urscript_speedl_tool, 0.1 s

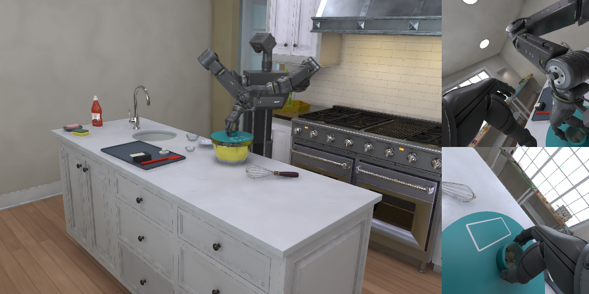R 76 547 2079, -5 100 4, -60 0 -80, 50, tips 13 9 105, 20 71 105, 6 72 105, -9 36 47, -18 35 43. L 149 354 2028, -58 81 7, 81 58 -9, 81, tips 13 11 103, 18 -89 104, 3 -90 105, -10 -89 102, -24 -88 86. Base. Camera 711, 1 29 96, 100 -2 0

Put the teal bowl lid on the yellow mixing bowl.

speedl(in_tool([0.008, -0.003, 0.057, 0.00, 0.00, 0.00]), a=5) # right
rq_move(143) # right
set_thumb([-0.011, -0.001, -0.001]) # right
set_index([0.000, 0.000, 0.000]) # right
set_middle([0.000, 0.000, 0.000]) # right
set_ring([0.000, 0.000, 0.000]) # right
set_little([0.000, 0.000, 0.000]) # right
speedl(in_tool([0.000, 0.000, 0.000, 0.00, 0.00, 0.00]), a=5) # left
rq_move(0) # left
set_thumb([0.000, 0.000, 0.000]) # left
set_index([0.000, 0.000, 0.000]) # left
set_middle([0.000, 0.000, 0.000]) # left
set_ring([0.000, 0.000, 0.000]) # left
set_little([0.000, 0.000, 0.000]) # left
set_base([0.000, 0.000, 0.00])
